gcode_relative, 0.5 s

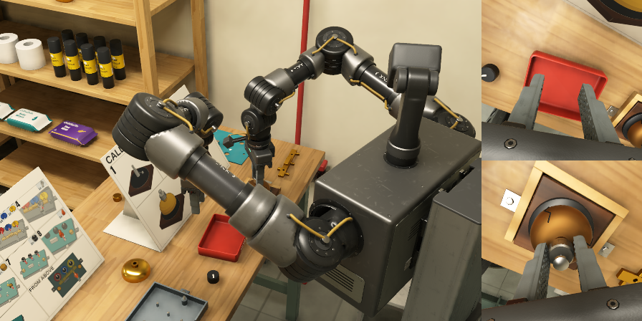R 504 -62 926, 0 0 -100, 88 -48 0, 26. L 487 180 990, 0 0 -100, 55 -83 0, 38. Base. Camera -363 864 1929, 57 -57 -59, -71 -71 -1

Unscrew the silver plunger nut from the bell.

T1 G91 G1 X0.0 Y0.4 Z-0.1 A0.0 B0.0 C23.0 S0.0
